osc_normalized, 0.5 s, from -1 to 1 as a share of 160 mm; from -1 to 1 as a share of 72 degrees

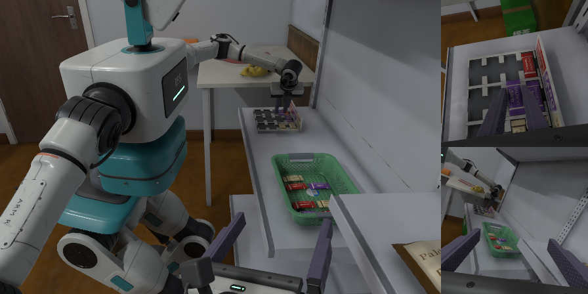R 399 -338 250, 30 95 -7, 92 -27 27, 128. L 431 594 60, -8 53 -84, 99 16 0, 27. Base. Camera 364 -694 589, -14 86 -50, 99 16 -1

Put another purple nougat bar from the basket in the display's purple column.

[0.000, 0.000, 0.000, 0.000, 0.000, 0.000, -1.00, -0.010, 0.007, -0.161, 0.006, 0.008, 0.000, 0.65, 0.000, 0.000, 0.000]
